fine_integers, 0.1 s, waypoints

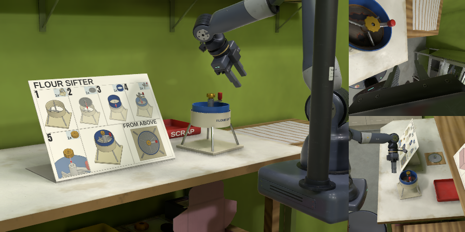R 420 45 251, 8 -67 -74, 36 -67 65, 42. Base. Camera -968 1071 408, 86 -48 -16, -49 -87 1
42012,4545,25124,23554,4778,-810,4246,0,0,0

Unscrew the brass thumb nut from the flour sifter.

42577,5146,25124,25037,2284,109,4246,2,101,0
